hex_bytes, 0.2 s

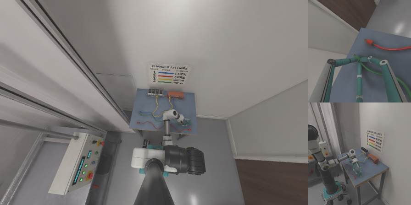R 383 1129 311, 73 67 -12, -66 74 11, 9, tips 0 -14 199, 9 4 200, -9 4 200. Base. Camera 1151, 0 89 45, 100 0 0

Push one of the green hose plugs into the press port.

7E875C767800800800FFF800800800800800800800800800800800800
